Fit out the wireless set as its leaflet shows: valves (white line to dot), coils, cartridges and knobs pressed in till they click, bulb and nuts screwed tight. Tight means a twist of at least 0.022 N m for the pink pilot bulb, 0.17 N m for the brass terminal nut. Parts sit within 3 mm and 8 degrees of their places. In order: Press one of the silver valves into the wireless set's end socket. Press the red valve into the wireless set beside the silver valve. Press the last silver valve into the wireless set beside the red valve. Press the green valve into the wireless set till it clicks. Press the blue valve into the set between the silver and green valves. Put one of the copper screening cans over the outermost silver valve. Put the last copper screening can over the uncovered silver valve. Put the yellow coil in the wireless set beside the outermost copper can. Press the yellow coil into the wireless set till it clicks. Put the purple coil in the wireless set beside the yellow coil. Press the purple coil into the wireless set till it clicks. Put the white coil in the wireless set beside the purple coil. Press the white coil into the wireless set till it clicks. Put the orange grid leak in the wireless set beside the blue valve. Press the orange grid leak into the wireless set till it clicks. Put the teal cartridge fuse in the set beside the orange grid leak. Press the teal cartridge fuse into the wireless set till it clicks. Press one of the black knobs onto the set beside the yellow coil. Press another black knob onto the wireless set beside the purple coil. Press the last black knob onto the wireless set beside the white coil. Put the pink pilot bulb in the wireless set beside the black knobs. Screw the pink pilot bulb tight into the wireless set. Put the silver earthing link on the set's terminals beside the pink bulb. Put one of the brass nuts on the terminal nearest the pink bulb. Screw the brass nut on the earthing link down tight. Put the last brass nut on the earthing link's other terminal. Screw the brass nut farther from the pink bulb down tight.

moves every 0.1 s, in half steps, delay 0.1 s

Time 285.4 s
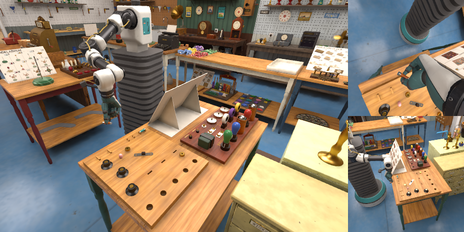C531 R420620435496586448505552585001t515535624i516557625m506545563r490542556l478542551e388549507

B502484543
B503480555
R502500499500500500500 B503477563
B504476568
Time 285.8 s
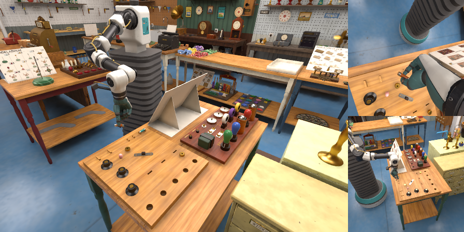C531 R440620429502586448495552585001t515535624i516557625m506545563r490542556l478542551e400549496

B504475570
B504475570
B504477564
B503481556
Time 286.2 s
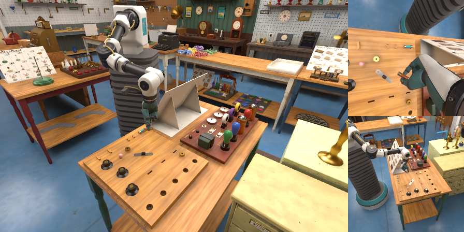C531 R476621423513586450477552582001t515535624i516557625m506545563r490542556l478542551e422549480

B502484545
B501489531
B501494516
B500497509
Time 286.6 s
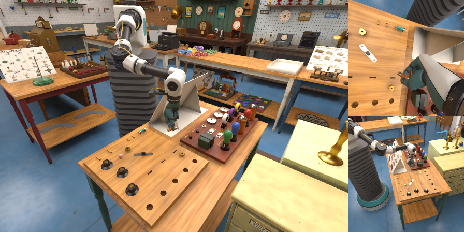C531 R501621423520586452465552578001t515535624i516557625m506545563r490542556l478542551e439549472

B498495515
B496490529
B494485544
B493480556
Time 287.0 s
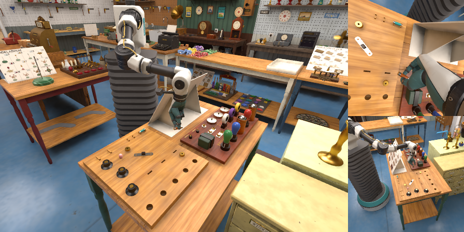C531 R509620426523585453461552576001t515535624i516557625m506545563r490542556l478542551e445549470

B492477565
B492476569
B492475570
B492476567
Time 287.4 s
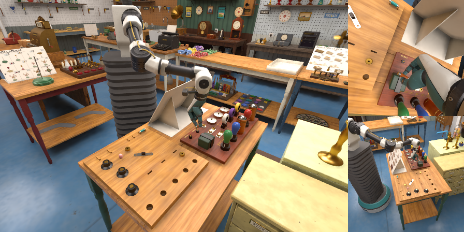C531 R536621432531586459448552568001t515535624i516557625m506545563r490542556l478542551e465549466

B492479562
B494482552
B495486540
B497491526
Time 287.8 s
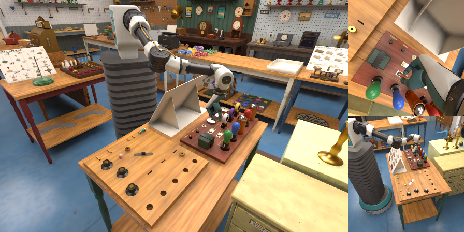C531 R561621445538586465436552557001t515535624i516557625m506545563r490542556l478542551e485549464

B499497511
hold
hold
hold
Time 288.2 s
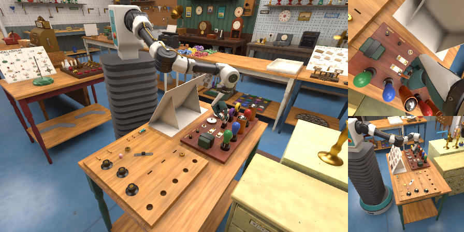C531 R568621450540586467433552553001t515535624i516557625m506545563r490542556l478542551e490549464

hold
hold
hold
hold
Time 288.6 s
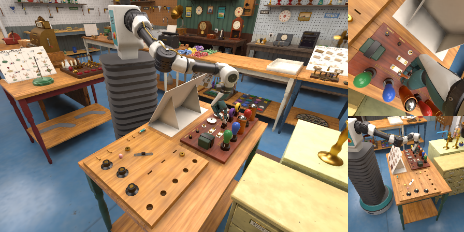C531 R567620449540586467433552553001t515535624i516557625m506545563r490542556l478542551e490549465

R497494503
hold
hold
R493516498
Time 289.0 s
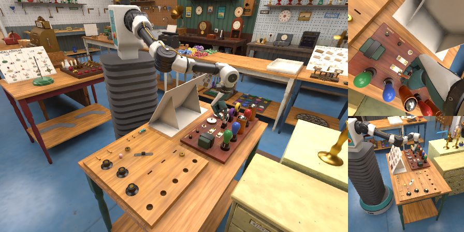C531 R567620449540586467433552553001t515535624i516557625m506545563r490542556l478542551e490549464

R492534494502502499500
R492542494
R494536496
R493530498
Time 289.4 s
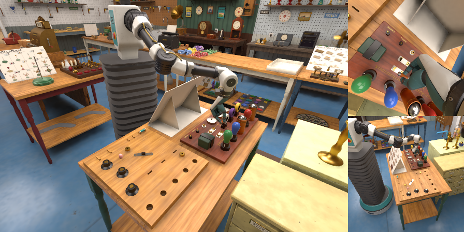C531 R567626448540586467434551555001t515535624i516557625m506545563r490542556l478542551e490553467

R493522498501502497500
R493510498t500510497r500501500
R494502502500500500500
hold
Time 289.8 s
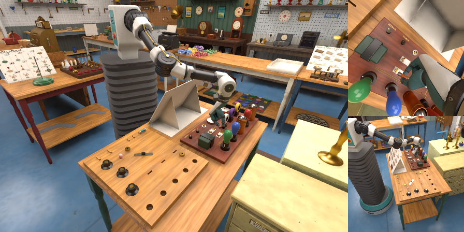C531 R566632447540586468435551556001t515535624i516557625m506545563r490542556l478542551e490556469

hold
hold
R499498503
R498502501
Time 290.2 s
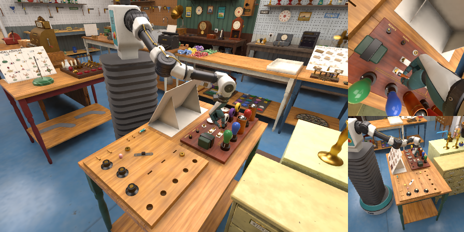C531 R566632447540586468434551555001t515535624i516557625m506545563r490542556l478542551e490556469

R498506501
R499506503
R499506504
R497506503
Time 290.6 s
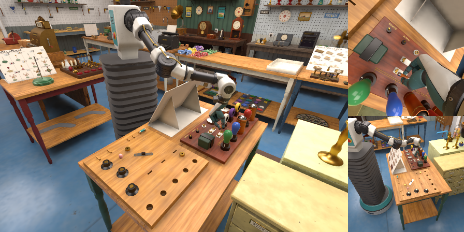C531 R566634447540586468434551555001t515535624i516557625m506545563r490542556l478542551e491558471

R497508503
R499506503
R499506503499502498500
R496506501
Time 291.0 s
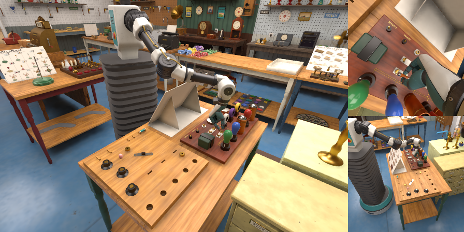C531 R566636447540586468434551555001t515535624i516557625m506545563r490542556l478542551e492560473

R496508501
R497508503
R499506504
R499506503
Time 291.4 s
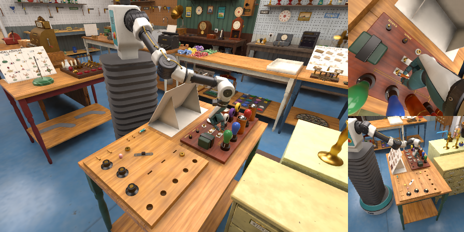C531 R566638447540586468435552556001t515535624i516557625m506545563r490542556l478542551e492561474

R499506503
R497508503
R497506503
R497504503
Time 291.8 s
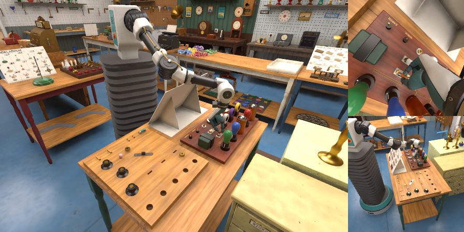C531 R566640447540586467435552556001t515535624i516557625m506545563r490542556l478542551e493562476

R496504501
R497506503
R497506503
R497506503t502511496i502491497
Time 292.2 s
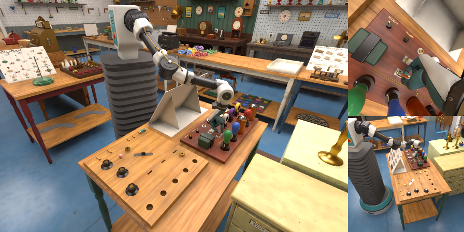C531 R566642447540586467435552556001t515535624i516556625m506545563r490542556l478542551e494563477

R496494501
Rt502512496i501494498
R498494501
Ri501491497
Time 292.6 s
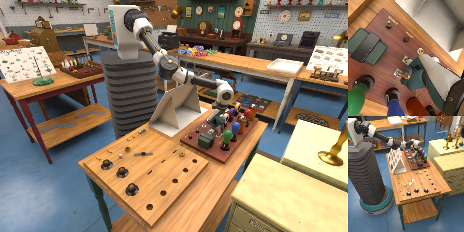C531 R566642447540585467435552556001t515535624i517556625m506545563r490542556l478542551e494563477

hold
hold
R497490503
R497484503
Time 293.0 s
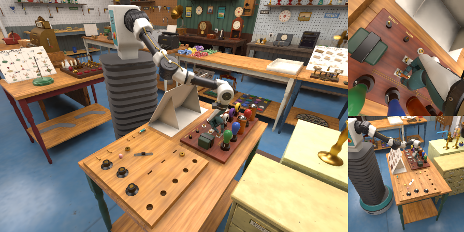C531 R566642447540586467435552556001t515535624i516556625m506545563r490542556l478542551e494563477

R498480501
R499482503
R499486503
hold
